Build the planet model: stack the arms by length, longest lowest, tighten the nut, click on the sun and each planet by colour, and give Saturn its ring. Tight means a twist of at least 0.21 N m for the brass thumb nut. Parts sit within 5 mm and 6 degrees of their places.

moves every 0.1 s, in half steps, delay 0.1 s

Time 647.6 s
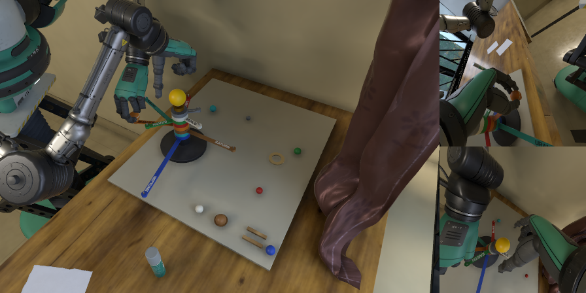C548 R471603395500600500557500582071t515488623i515605624m506543574r490540566l479539559e414606326 L439630399500600500527500596018t514471624i524438626m505437625r489457556l478459551e428564500

R528532435500514500500t500516501i500489501 L500502500t500501500i500499500m500499500
R537542417502520499500t500511500i500488500 L500498500t500501500i499498500m500498500
R541548408500522500500t500510500i500490500 L501486502t500501500i499498500m500498500
R542548405500522500500t500513500i500489500 L501466502500498500500t500499500i499500500m500500499e494480506
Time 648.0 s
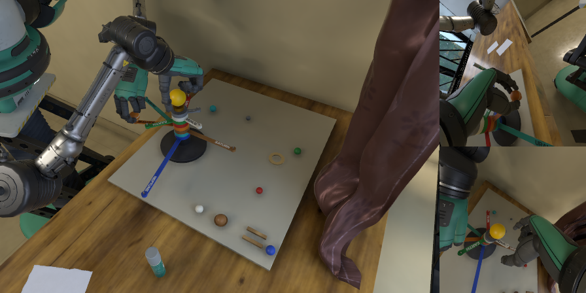C548 R478610380500600500566500575045t515507625i515590625m506543574r490540566l479539559e407609319 L439630399500600500527500596023t514473624i524435626m505435625r489457556l478459551e428563501

R540548406500520500500t500506500i500489500 L506438505500494500500t500505500i500495500m500495500r500500501l500500501e488466510
R538548407499520498500t500503500i500490500 L516420512500486500500t501510500i500489500m500489500r500502503e483458514
R538550407499522498500t500502500i500495500 L542426529500478500500t501514500i500485500m501484501r501503504l501502505
R541552408498522501500i500497500 L566442544500470500500t501511500i500488499m501488500r500502507l501501503
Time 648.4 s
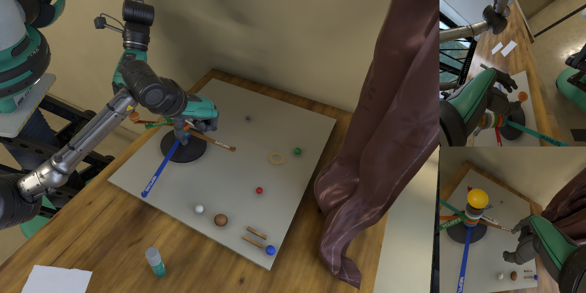C548 R486621360500600500577500564030t515515625i515577626m506543574r490540566l479539559e400610314 L442617401501600500521500598038t514480624i524427626m505427625r490458558l478459552e425556504

R541554410498522501500t500499500 L580458557501466502500l501502504
R540556412500522500500t501504499i501492499m500500499 L585470559501466502500i500497500r500500504l501502503e480488529
R537558415499520498500t500502500i500499500m500501500 L585478559502466499500
R531558423499520498500t500507499i500495499 L585480559502466499500r500500502l500500502
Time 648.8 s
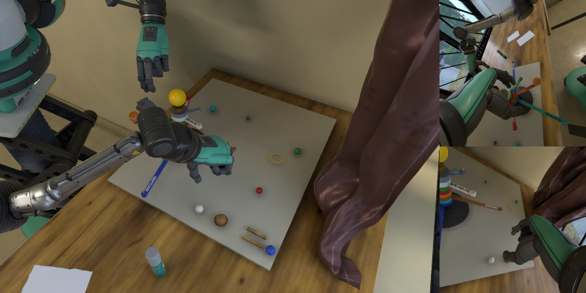C548 R495632341499600501586500551024t515518624i516572625m506543574r490540566l479539559e397611312 L459608412500600499497501600056t515488624i524418625m506418625r490460565l479462557e421554511

R521552447498516501500t499500500i500503500m500500501 L583484558502468499500
R513538473498510501500t500499500i500502500 L580486555502470499500e492496509
R506520492 L559490542500478500500l500499501e497496503
L537492526499486498500e495494504
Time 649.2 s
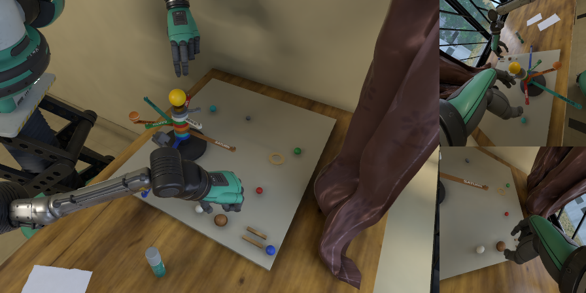C548 R499642331499600500591501542024t515520624i516574625m506543575r490540566l479539559e397612313 L476605424499600500474500597056t515489624i524417626m506418625r490460566l479461559e419554513

L516494512501492497500e498496501
hold
L499500498500500500500
hold
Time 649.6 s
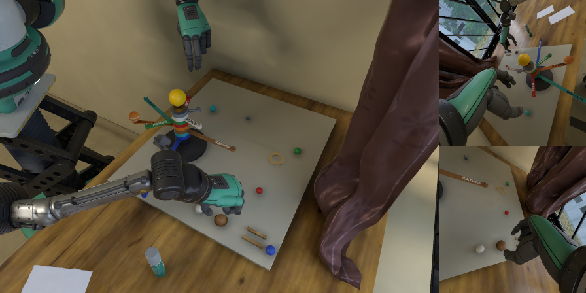C548 R499642331500600500591501542025t515519624i515574625m506543575r490540566l479539559e397612313 L479604426500600500469500595056t515489624i524417626m506418625r490460566l478461560e419554513

hold
hold
hold
R499514498
R499532498
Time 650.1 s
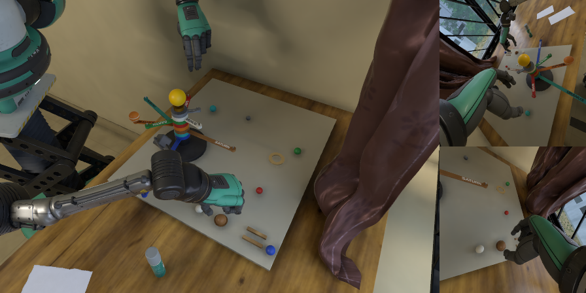C548 R499643331500600500591501542025t515519624i515574625m506543575r490540566l479539559e397613313 L479604426500600500469500595056t515489624i524417626m506418625r490460566l478461560e419554513

R500546500502500499500
R500548500
R498538501
R498524501t500503500i500498500
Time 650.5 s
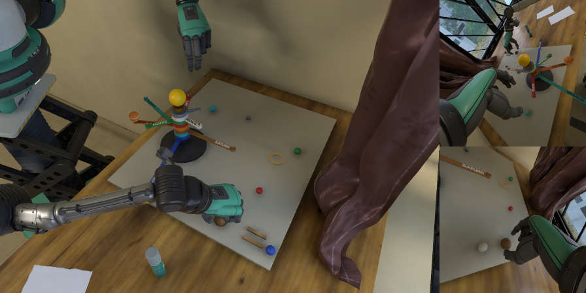C548 R499652331500600500591500542025t515519624i515574625m506543575r490540566l479539559e395616314 L479604426500600500469500595056t515489624i524417626m506418625r490460566l478461560e419554513

R500512500t500505500i500496500
R500506500
R500500500t500504500i500496500
Rt500504500i499496500
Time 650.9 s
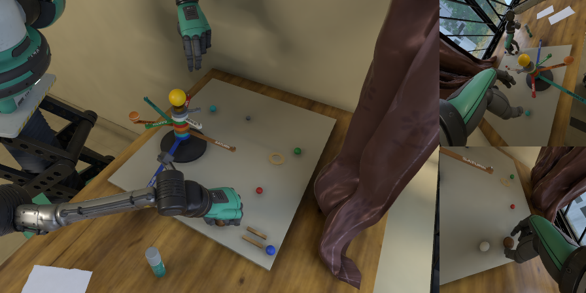C548 R499654331500600500591500542018t515524624i516571625m506543574r490540566l479539559e395616314 L479604426500600500469500595056t515489624i524417626m506418625r490460566l478461560e419554513

Ri499496500
Rt500504500i500495500
Rt500504500i500495500
Rt500504500i500495500
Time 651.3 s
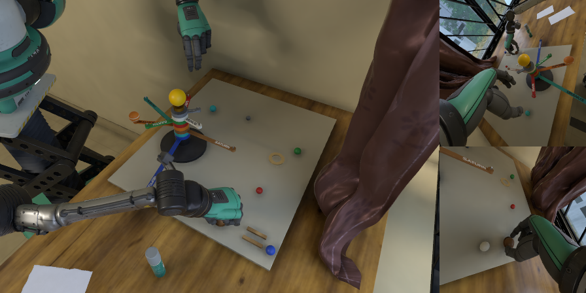C548 R499654331500600500591500542011t515529624i515565625m506543574r490540566l479539559e395616314 L479604426500600500469500595056t515489624i524417626m506418625r490460566l478461560e419554513

Rt500504500i500495500
Rt500502499i500497499
Rt500506498i501493498m500500497r500500498l500501498
Rr500500497l501500497
Rt500508498i501493498m500500497r500500497l501501497
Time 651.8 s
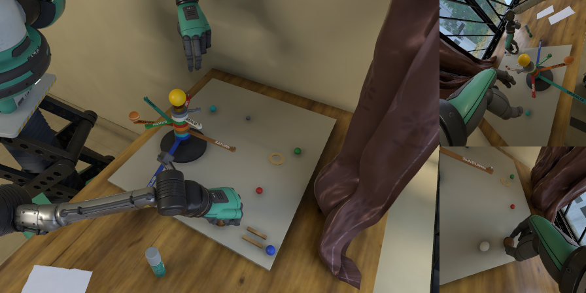C548 R499654331500600500591500542008t515530624i515563625m506543572r490540564l479539558e395616314 L479604426500600500469500595056t515489624i524417626m506418625r490460566l478461560e419554513

Rm500500497r500500497l501501498
R500498500m500500497r500500497l500500498
R500486500m500500497r500500497l500500498
R501468504
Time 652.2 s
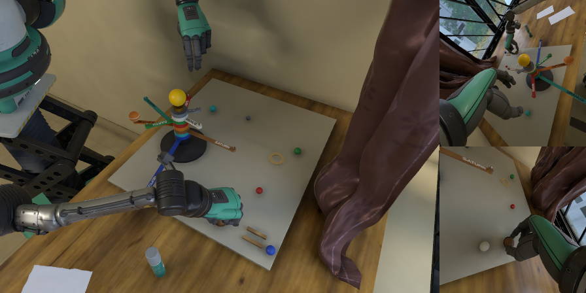C548 R499653331500600500591500542008t515530624i515563625m506544569r490540560l479540555e395616314 L479604426500600500469500595056t515489624i524417626m506418625r490460566l478461560e419554513

R503442518500492500500t501507498m500500497r500501498l500501498
R508426539500482500500
R516428566500476500500
R523444587500474500500m500501498r500501499l500501499
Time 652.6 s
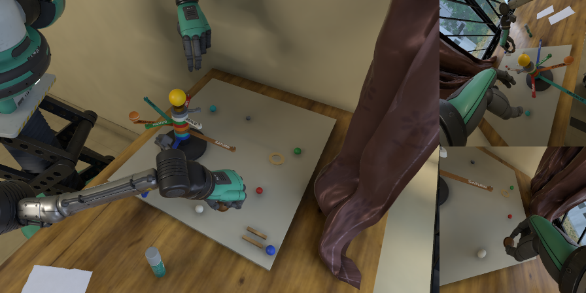C548 R501640339500600500586500551008t515530624i515563625m506544566r490541559l478541553e401612316 L479604426500600500469500595056t515489624i524417626m506418625r490460566l478461560e419554513

R527456601500474500500
R526464603500472500500
R525470601500474500500
R523474595500476500500
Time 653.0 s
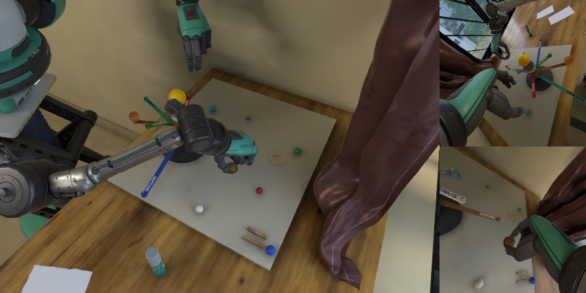C548 R506632360500600500574500567009t515530624i515563625m506545565r490542558l478542552e413609327 L479604426500600500469500595056t515489624i524417626m506418625r490460566l478461560e419554513

R519480574499482498500
R512488546499488498500
R505494522502494499500
hold
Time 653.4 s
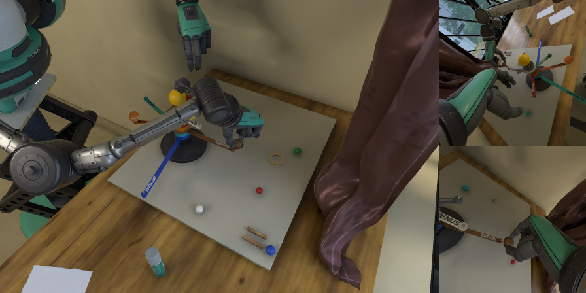C548 R509630371500600500567500574009t515530624i515563625m506545564r490542558l478542552e418606333 L479604426500600500469500595056t515489624i524417626m506418625r490460566l478461560e419554513

L500498500
hold
hold
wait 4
L493494479500494500500i500501500
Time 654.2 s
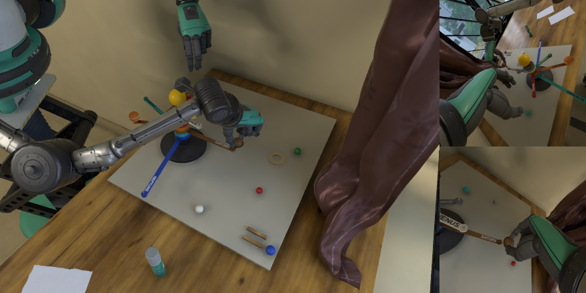C548 R509630371500600501567500574009t515530624i515563625m506545564r490542558l478542552e418606333 L479604426500600500469500595056t515489624i524417626m506418625r490460566l478461560e419554513

L488488454500488500500
L482482422500482500500e511458453
L477480400500476500500
L475484391501472497500
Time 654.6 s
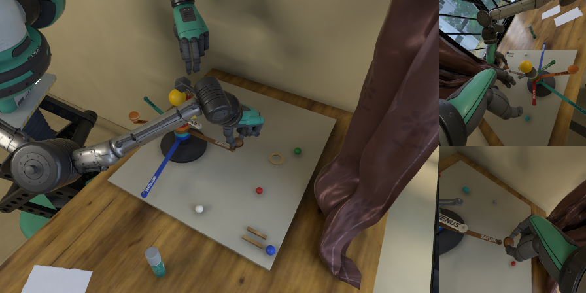C548 R510629371500600500567500574009t515530624i515563625m506545564r490542558l478542552e418606333 L476602415499600500460500592056t515489624i524418626m506418625r490460566l478461560e421546504

L474494397501474497500e507452416
L483506426500480500500e501462435
L491518459498486501500
L495512485
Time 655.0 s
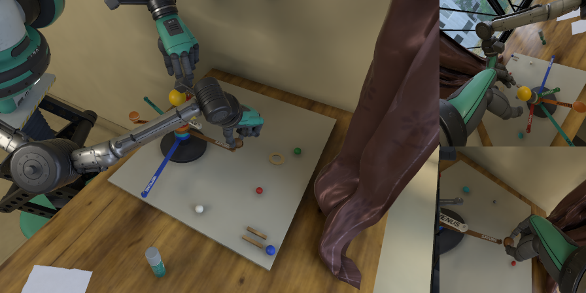C548 R509630371500600501567500574009t515530624i515563625m506545564r490542558l478542552e418606333 L472601397500600501446499584056t515489624i524418626m506418625r490460566l478461560e422540492

hold
hold
L500500500
hold
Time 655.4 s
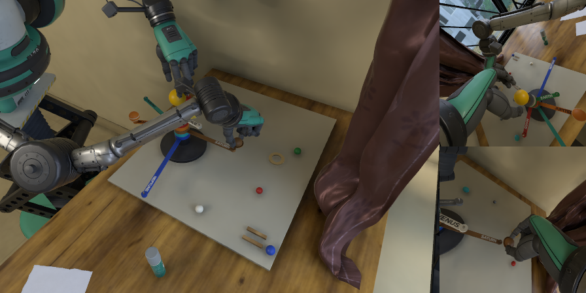C548 R509630371500600501567500574009t515530624i515563625m506545564r490542558l478542552e418606333 L472603395500600500444500583056t515489624i524418626m506418625r490460566l478461560e422539490

hold
Rt502507499
hold
hold
L500516500
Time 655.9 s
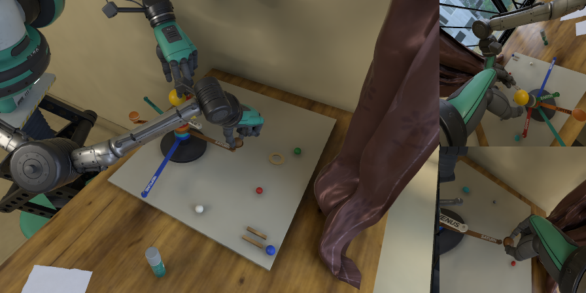C548 R509630371500600501567500574009t516530624i515563625m506545564r490542558l478542552e418606333 L472603395500600500444500583056t515489624i524418626m506418625r490460566l478461560e422539490

L500532500
L499534498
L500526500t500497500i500503500m500503500
L498516501t500495500i500505500m500505500
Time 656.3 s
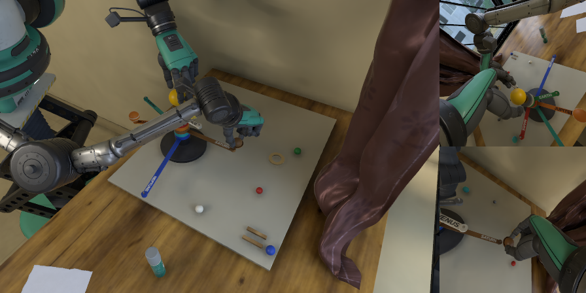C548 R509630371500600501567500574009t516530624i515563625m506545564r490542558l478542552e418606333 L472609395500600500444500583054t515488624i524419626m506418625r490460566l478461560e423541489

L498506501t500495500i500505500
Lt500496500i500505500m500505500
Lt500496500i500506500m500505500
Lt500496500i500506500m500505500
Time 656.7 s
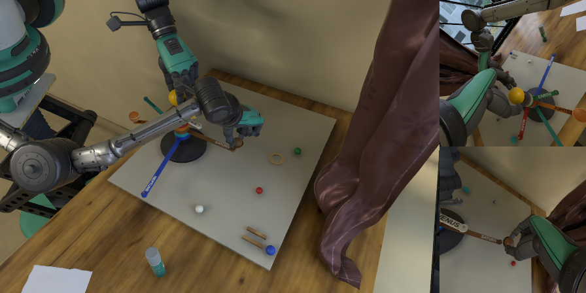C548 R509629371500600501567500574009t516530624i515563625m506545564r490542558l478542552e418606333 L472610395500600500444500583042t515483624i524426626m506425625r490460566l478461560e424541489

Lt500496500i500506500m500505500
Rt500507498 Lt500496500i500501500m500505500
L498500501t500501500m500505500
L498508501t500495499i499505499m500501499
L498514501t501487497i499509498m500504498r500500497l501500498
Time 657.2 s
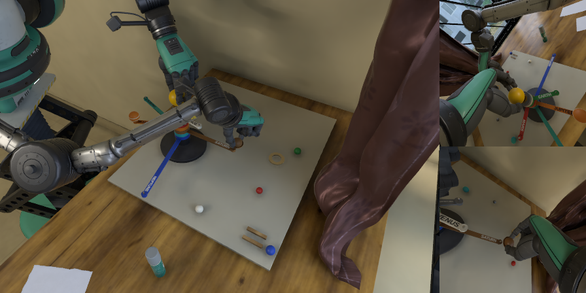C548 R509630371500600501567500574009t516530624i515563625m506545564r490542558l478542552e418606333 L472610395500600500444500583037t515481625i524428626m506430626r490460566l478461560e424541489

Lt502480495i499512497m500507497
Lt502478495i499512497m500509498r500500497l501500497
Lr500500497
Lr500500497l500500498
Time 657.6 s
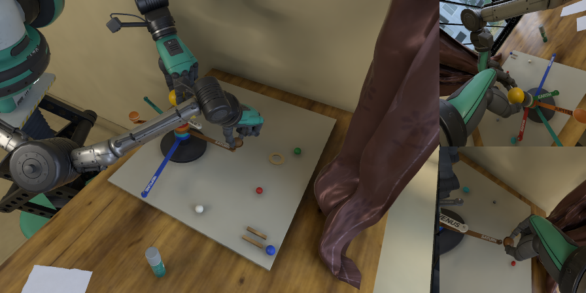C548 R509629371500600500567500574009t516530624i515563625m506545564r490542558l478542552e418606333 L472611395500600499444501583034t514479624i524430625m506430624r490460563l479461557e424541489

R501500502 Lr500500497l500500498
R493504511
R486510517 Lt503479495r500499497l500499498
R489514512
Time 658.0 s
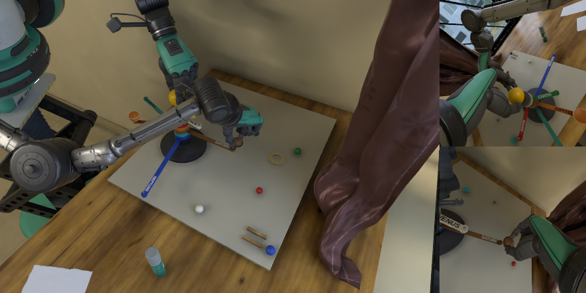C548 R509630372500600501567499574009t516530624i515563625m506545564r490542558l478542552e418606334 L472611395500600500444501583034t514479624i524430625m506430625r490460560l479460555e424541489

R495514506 Lr500499498l500499498
R501512502
R500510500 Lr500499498l500499498
R500508500
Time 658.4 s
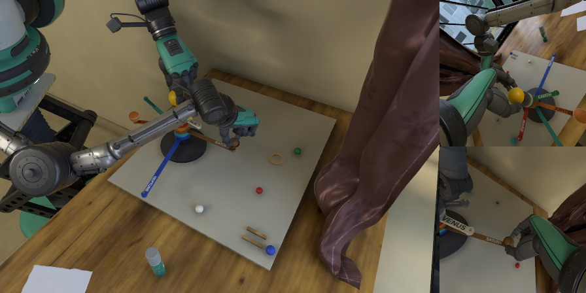C548 R507633374500600500567500574009t516530624i515563625m506545564r490542558l478542552e416609333 L472611395500600500444501583034t515479624i524430625m506430625r490459558l478459552e424541489

R500506500 L498510501
R500504500 Lr499498499
Rt499507498
hold
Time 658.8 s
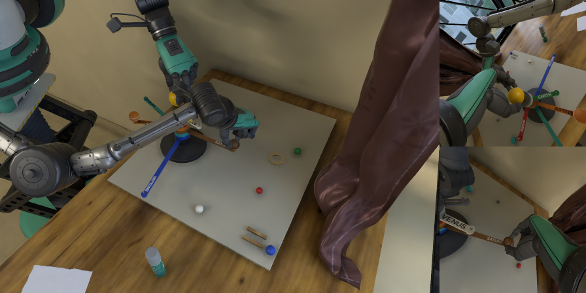C548 R507634374500600500567500574009t516530624i515563625m506545564r490542558l478542552e416609333 L472611395500600500444501583034t515479624i524430625m506430625r490458556l478458551e424541489

hold
R500502500t501513496i502487496m500500501
R500504500t502521493i503480493
Rt503524492i504477491m500500499r499501499
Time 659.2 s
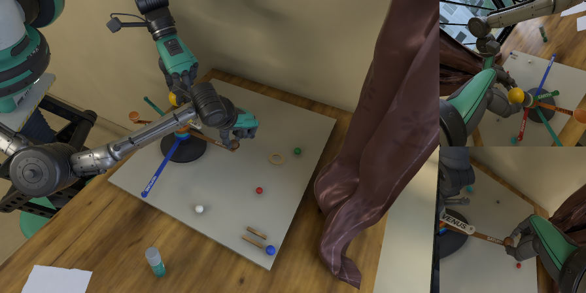C548 R507634374500600500567500574008t515531624i515563625m506545565r490542558l478542552e416609333 L472611395500600500444501583034t515479624i524430625m506430625r490457556l478458551e424541489

R502502499l500500499
R502510499i504477491m500500498r500501498
R500520500
R499526498
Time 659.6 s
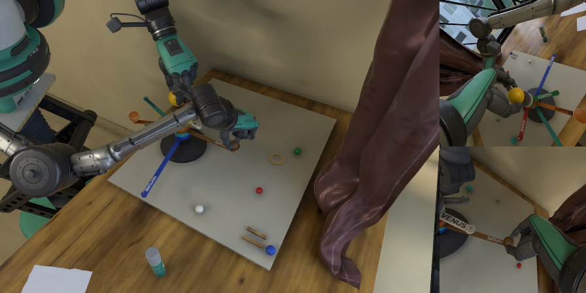C548 R507635374501600501567499574007t515531624i515562625m506545563r490543556l478542551e416610333 L472611395500600500444501583034t515479624i524430625m506430625r490457556l478458551e424541489

R499532498
R499532498
R499534498
hold
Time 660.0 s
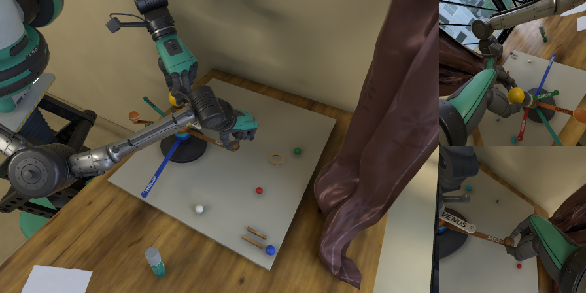C548 R507636374502600501567498574007t515531624i515562625m506545563r490543556l478542551e415610333 L472611395501600499444501583034t514479624i524430625m506430625r490457556l478458551e424541489

hold
R499520498
R499506498
R501498497
R499492498
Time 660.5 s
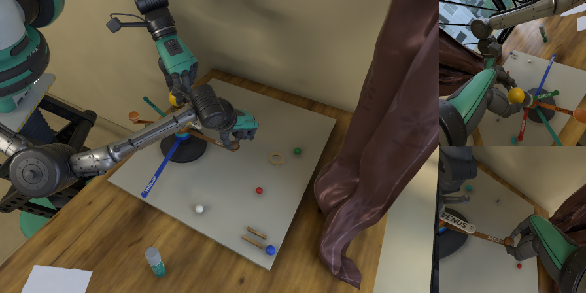C548 R507635374500600500567499574007t515532624i515563625m506545563r490543556l478542551e416610333 L472611395500600499444501583034t515479624i524430625m506430625r490457556l478458551e424541489

hold
R500494500
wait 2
R500498500t501511496i502488496
R500500500t500501500i500500501
Rt500499500i500501500 Lt504479495i498512497m500508497
R499498498t500499500i500501500
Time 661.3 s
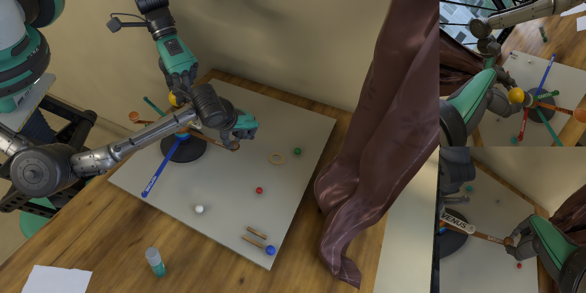C548 R507635374500600501567499574009t515531624i515564626m506545563r490543556l478542551e416609333 L472611395500600500444501583034t515479624i524430625m506430625r490457556l478458551e424541489

R499482498498500501500t500498500i500501499
R501462496t500501500i500499500
R507442481497506499500t500495500i500504500m500500502r500499501l500499501
R514436458497514497500m500498504r500497503l500500503
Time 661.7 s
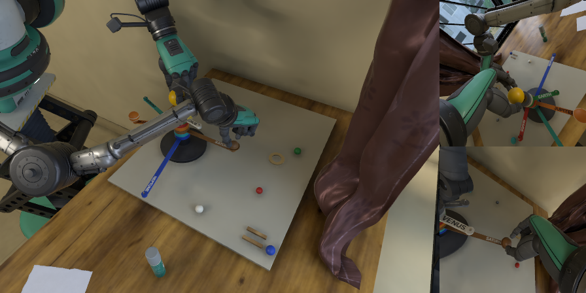C548 R507631373500600500567500574010t515529624i515565625m506545563r490543556l478542551e417608333 L472611395500600500444500583034t515479624i524430625m506430624r490457556l478458551e424541489

R522460428497520497500m500499507r500498506l500499503
R529494405494524495500m500500506r500499504l501499506
R534520393494526495500m500500505r500500503
R534526393494528495500m500500504r500500502e490488474
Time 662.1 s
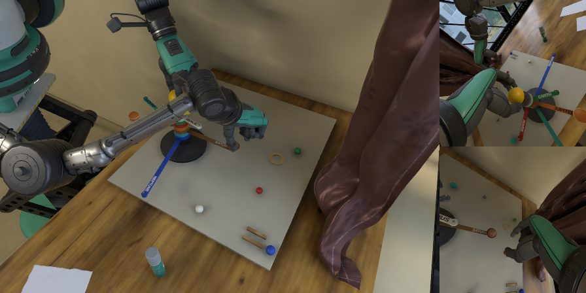C548 R512623357503600496578500563016t514525624i515569626m506543570r490540561l478540556e417603328 L472611395500600500444501583034t515479624i524430625m506430624r490457556l478458551e424541489

R535532395492528496500m500500502r500500502
R533534398492526494500m500500502r500500502l500500501
R534540400492526496500r500500502
R532544402492526496500r500500502
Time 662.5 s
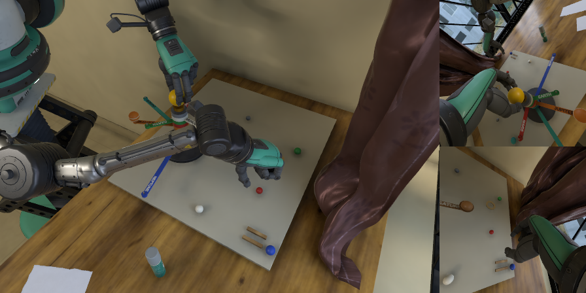C548 R519630334505599491589500546016t514525624i515569626m507543573r490540564l478540559e416600326 L472611395500600500444501583034t515479624i524430625m506430624r490457556l478458551e424541489

R532550406491526497500m500501501r500500502l501499501
R528554416491524497500
R520546443493518498500
R511538469495512497500
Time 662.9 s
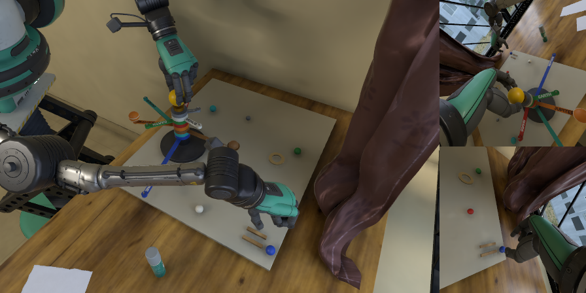C548 R525640315504599485596500529016t514525624i515569626m507544574r490540566l479539560e419596329 L472611395500600500444500583034t515479624i524430625m506430624r490457556l478458551e424541489

R507522489
hold
hold
hold
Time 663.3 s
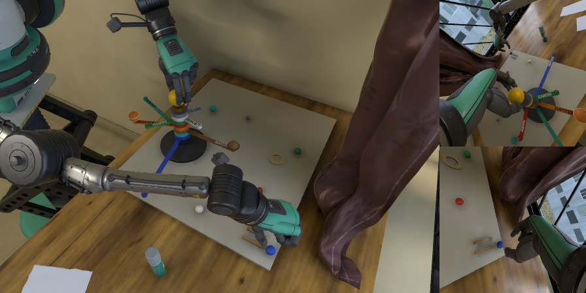C548 R526643312505598483597500526016t514525624i515569626m507544574r490540566l479539560e420596330 L472611395500600500444500583034t515479624i524430625m506430624r490457556l478458551e424541489

hold
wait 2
R499516496
R500532494
R501546496
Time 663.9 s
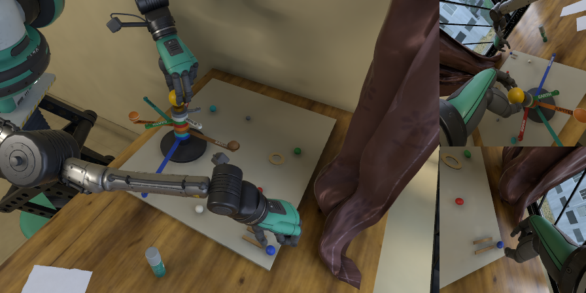C548 R526645312505598483597500526016t514525624i515569626m507544574r490540566l479539560e420597331 L472611395500600500444501583034t515479624i524430625m506430624r490457556l478458551e424541489

R500546500
R500540500
R502526499t501502500i500496500
R503512501t501505500i500494500
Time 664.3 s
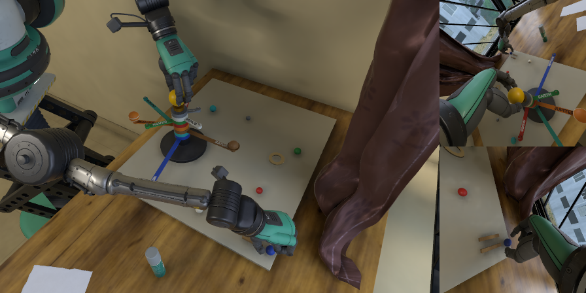C548 R526654311505598483597500526016t514525624i515569626m507544574r490540566l479539560e421597333 L472611395500600500444500583034t515479624i524430625m506430624r490457556l478458551e424541489

R500506500i500494500
Rt500504500i500494500
Rt500503500i501494500
Rt500501500i501497499
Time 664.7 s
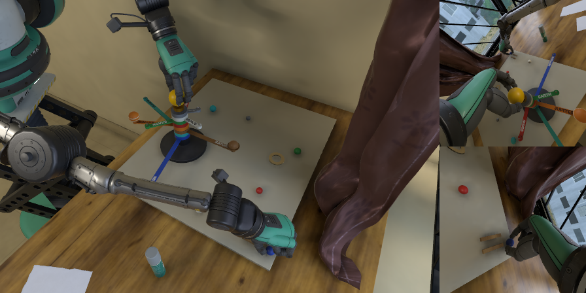C548 R526655311505598483597500526009t515529624i515563626m507544574r490540566l479539560e421598334 L472611395500600500444500583034t515479624i524430625m506430624r490457556l478458551e424541489

Rt500505499i501494498m500500498r500500498l500500498
Rt501507498i501493498m500500497r500500497l500500497
Rt501509498i501493498m500500497r500500497
Rm500500497r500500497l501500497
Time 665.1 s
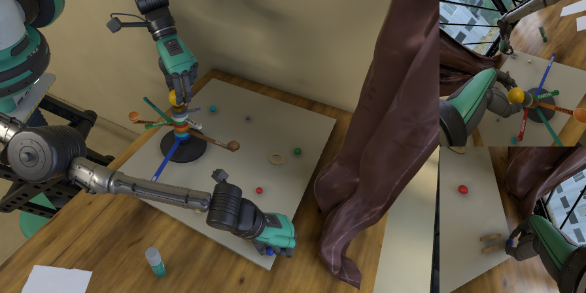C548 R526655311505598483597500526008t515530624i516561626m507544572r490540564l479539558e421598334 L472611395500600500444500583034t515479624i524430625m506430624r490457556l478458551e424541489

Ri501493498m500500497r500500497
Rt501507498m500500497r500500497l500501498
Rm500500497r500500497l500501498
R500498500
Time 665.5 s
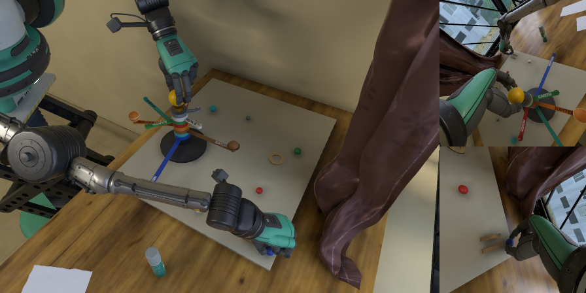C548 R526655311505598483597500526007t515530624i516561626m507544569r490540560l479540555e421598334 L472611395500600500444501583034t515479624i524430625m506430624r490457556l478458551e424541489

R500486500t501508498m500500497r500501498l500501498
R500472500500502500500
R489460504500506500500
R471454509500510500500m500500499r499502499
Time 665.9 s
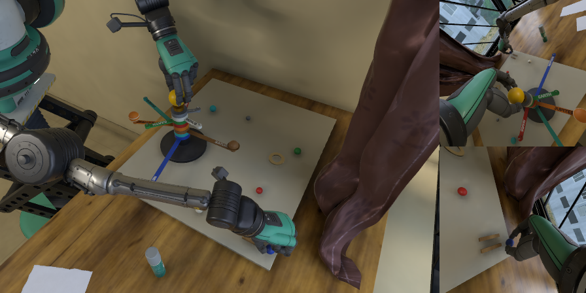C548 R526651312505598483597500525008t515530624i516561626m507544565r491541558l479541552e419600330 L472611395500600500444500583034t515479624i524430625m506430624r490457556l478458551e424541489

R456454514500512500500
R438460523500516500500
R422470532501518502500e427530435
R409480537501520502500e424522436 Le498496494
